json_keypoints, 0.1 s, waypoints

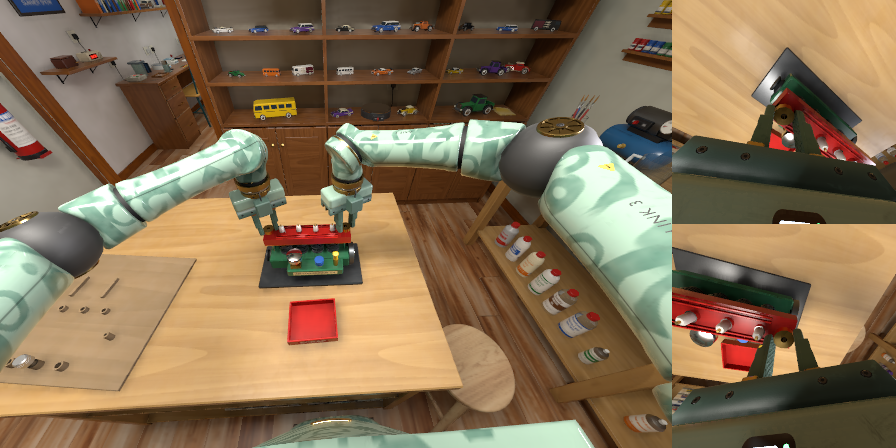R 529 -57 173, -1 0 -100, 43 -91 0, 27. L 534 143 172, 0 0 -100, 43 -90 0, 27. Base. Camera 128 -5 592, 69 -5 -72, -7 -100 0
{"right": {"points": [530.1, -56.3, 293.5, 519.3, -35.6, 173.5, 539.2, -77.9, 173.5]}, "left": {"points": [533.7, 143.3, 292.2, 544.0, 122.3, 172.2, 523.8, 164.4, 172.2]}, "base": [0.0, 0.0, 0.000]}

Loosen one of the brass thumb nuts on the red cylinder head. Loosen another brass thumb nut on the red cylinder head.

{"right": {"points": [530.0, -56.1, 292.9, 520.6, -50.7, 173.0, 538.1, -60.8, 172.9]}, "left": {"points": [533.7, 143.3, 291.1, 542.4, 138.5, 171.1, 524.7, 148.5, 171.1]}, "base": [0.1, 0.1, 0.000]}
